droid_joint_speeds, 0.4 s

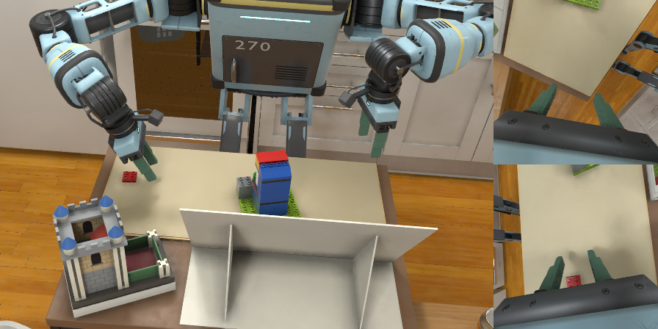R joints 103 59 -77 101 103 -78 -58, 499 -258 58, -5 41 -91, 99 12 0, 45. L joints 138 51 -104 117 102 -87 -11, 444 230 139, 1 1 -100, -97 -25 -1, 70. Torso joints 402. Base. Camera 1503 -28 956, -76 -1 -65, -6 100 5

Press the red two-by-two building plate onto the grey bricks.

[-0.09, 0.25, 0.03, -0.03, 0.06, 0.00, -0.25, 0.59, -0.01, 0.00, 0.00, 0.00, 0.00, 0.00, 0.00, 0.37, 0.002, 0.000, 0.000, 0.000]
